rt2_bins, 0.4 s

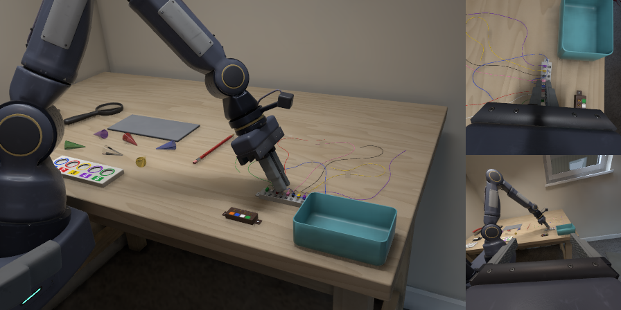R 460 -90 1101, -11 98 -16, 99 10 -10, 110. L 413 464 835, 46 3 -89, 6 -100 0, 7. Camera 759 -209 1282, -50 74 -45, 85 53 -7

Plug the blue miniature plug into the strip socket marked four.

0 128 128 128 128 128 128 0 129 128 128 129 122 129 245
